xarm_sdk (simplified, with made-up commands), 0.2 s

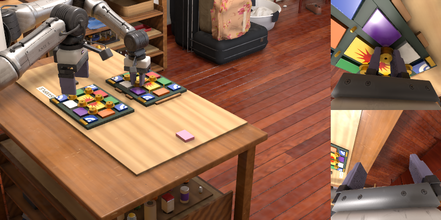R 460 -203 359, 0 0 -100, 0 -100 0, 94. L 470 438 48, 0 0 -100, -99 10 0, 24. Base. Camera 941 -1415 991, -17 85 -49, 98 19 -1
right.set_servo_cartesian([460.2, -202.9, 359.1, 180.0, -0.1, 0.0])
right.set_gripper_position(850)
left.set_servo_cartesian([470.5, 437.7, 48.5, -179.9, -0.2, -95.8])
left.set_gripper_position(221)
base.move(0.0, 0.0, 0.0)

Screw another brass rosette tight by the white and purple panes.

right.set_servo_cartesian([460.2, -202.6, 358.6, 180.0, 0.0, 0.0])
left.set_servo_cartesian([470.9, 438.7, 48.5, -179.9, -0.2, -127.3])
left.set_gripper_position(148)
base.move(0.1, -0.1, 0.0)
